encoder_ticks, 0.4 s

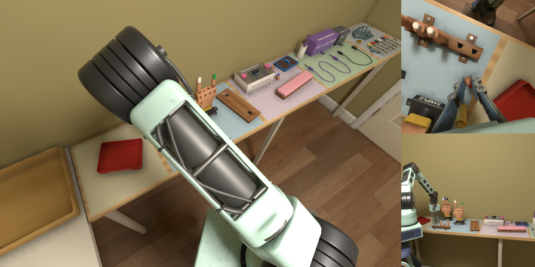R joints -70 55 -26 94 35 39 121, 361 410 24, 0 0 -100, -99 11 0, 19. Torso joints 366. Base. Camera -12 154 729, 53 15 -84, 26 -96 0
1256,2678,1754,3123,2451,2487,3429,19,366,0,0,2048

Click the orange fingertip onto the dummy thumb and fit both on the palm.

1251,2663,1747,3128,2444,2497,3431,0,366,0,0,2048
